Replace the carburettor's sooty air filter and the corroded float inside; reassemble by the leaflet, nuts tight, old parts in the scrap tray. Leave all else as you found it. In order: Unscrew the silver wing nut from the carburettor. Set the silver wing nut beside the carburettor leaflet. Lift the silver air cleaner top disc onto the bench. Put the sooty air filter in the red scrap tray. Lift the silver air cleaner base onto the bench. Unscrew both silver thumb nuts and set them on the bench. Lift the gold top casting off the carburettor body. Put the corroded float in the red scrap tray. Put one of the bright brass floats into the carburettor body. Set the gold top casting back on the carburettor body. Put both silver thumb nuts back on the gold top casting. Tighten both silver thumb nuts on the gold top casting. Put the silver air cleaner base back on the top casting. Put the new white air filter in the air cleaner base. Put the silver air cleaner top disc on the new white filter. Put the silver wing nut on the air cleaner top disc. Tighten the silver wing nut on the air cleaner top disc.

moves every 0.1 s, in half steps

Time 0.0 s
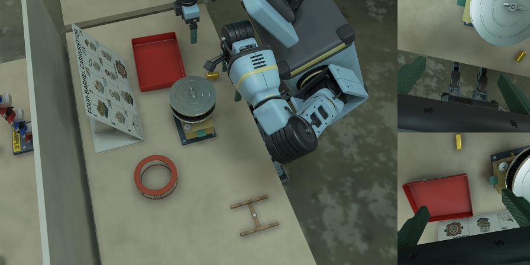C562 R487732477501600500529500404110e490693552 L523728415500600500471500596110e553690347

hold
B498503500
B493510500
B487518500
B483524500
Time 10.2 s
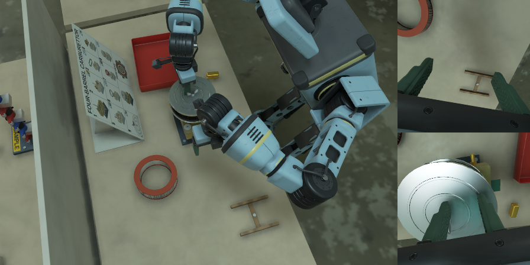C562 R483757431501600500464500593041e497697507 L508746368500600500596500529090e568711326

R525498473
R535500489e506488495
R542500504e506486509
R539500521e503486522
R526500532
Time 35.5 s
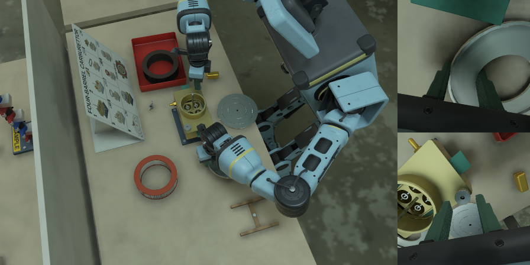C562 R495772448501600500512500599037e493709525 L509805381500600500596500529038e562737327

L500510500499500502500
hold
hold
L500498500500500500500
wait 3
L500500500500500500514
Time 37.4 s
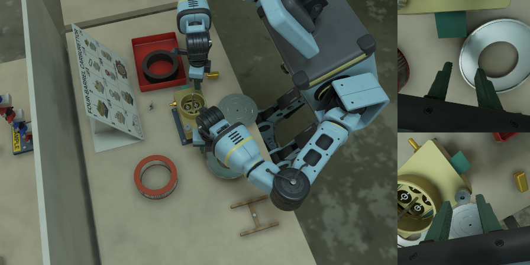C562 R495772448502600500512500599037e493710525 L505785386500600500600500494036e557728330

L463432533500578500500
L462444534500578500500
L463458533500578500500
L463470533500580500500
L463480533500580500500e466488540
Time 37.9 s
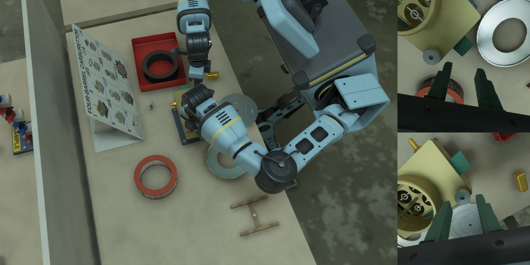C562 R495772448501600500512500599037e493709525 L495770395500600500569500427036e548722340

L465490534499576502500
L466498532499574502500
R500500500 L471500526500564500500
L479502519500548500500
L488502513502530501500
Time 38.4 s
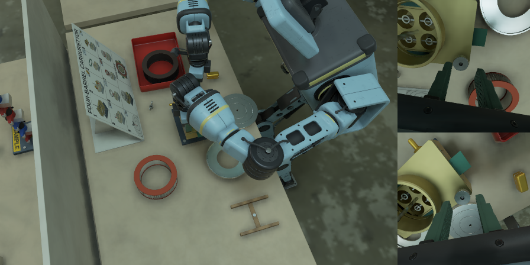C562 R495772448501600500512500599037e493710525 L487769403501600499513499401036e540722349

hold
hold
R500504500 L501502498
R501518498 L501512498
R501532496 L503524500
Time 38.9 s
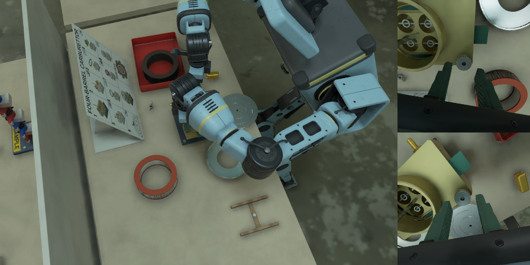C562 R495774448502600500512500599037e492710525 L486771403500600500508500400036e540723350

R500536497502500501500 L503530500e504506495
R500532497 L503528500e504504495
R501520498 L500526500e502510497
R500508500 L500524500e497516500
L499512502
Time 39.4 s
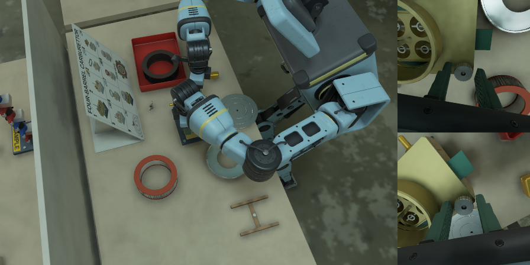C562 R495781447501600500512499599037e492713524 L486778403500600500508500400036e540726349

hold
hold
R500502500500500500476 L501500498500498500477
hold
hold
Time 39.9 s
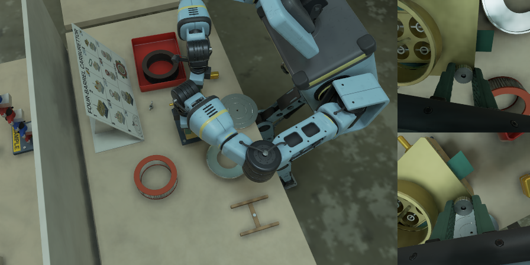C562 R496781447501600500512499599026e492714524 L487778403500600500509500400027e540726349

hold
R500502500
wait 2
R500502500500454500500 L498500499500454500500
R500500500500408500500 L498500499500408500500
R500500500500392500500e497508500 L498500499500394500500e499494502
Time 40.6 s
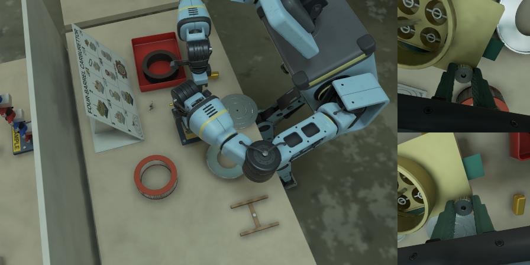C562 R495781447501600500469500595026e491715524 L487778404500600500551500414024e540727349

R500500497500390500500 L501500498500392500500
R500500497500390500500 L501500498500390500500e499494502
R500500497500392500500 L501500498500392500500
R500500497500390500500e496506502 L501500498500390500500e499494502
R500500497500390500500 L501500498500390500500
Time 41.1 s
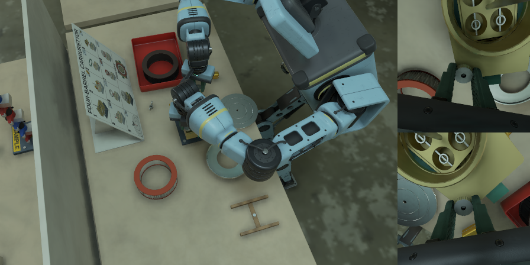C562 R495781448501600501402501520026e491718524 L486778404500600500600500501024e540725349

R501500498500392500500 L501500498500392500500e499494502
R502500497500392500500e499506502 L501500498502392501500
R502500497500392500500 L501500498502392501500
R502500497500392500500 L501500498500392500500
R502500497498392499500e500508500 L501500498500392500500e499496502
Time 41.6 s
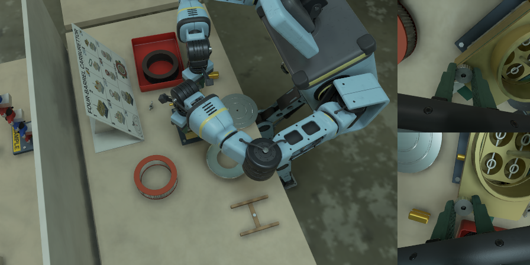C562 R495780448500600500432501426026e490720524 L486778404500600500550500586024e540724349

R502500497498398499510 L501500498500398500512
R504500498500436500500 L501500498500436500500
R504500498500478500500
hold
R500500500498500499500
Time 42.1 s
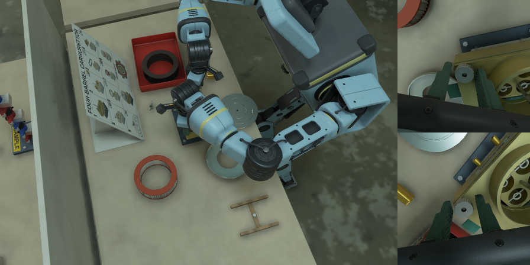C562 R496780447500600500466501406036e490721524 L487778403500600499514501599036e540724349

R508498506 L492496494
R519494511 L483494485
R526494512 L477494483
R531498515 L475496479e500492503
R524500525 L481498469499498502500
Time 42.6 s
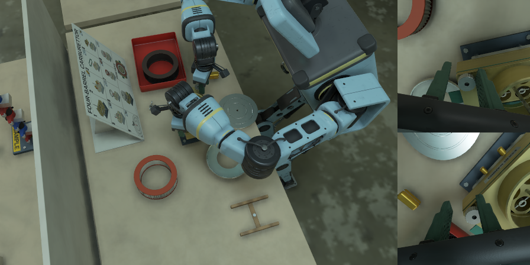C562 R502780449501600499466499406036e491720526 L481777402499600501514499599038e540723350

R511500533 L492498460
R495500531 L512500459
R481500529 L527500470
R468500523 L538502486
R458500516 L537502500
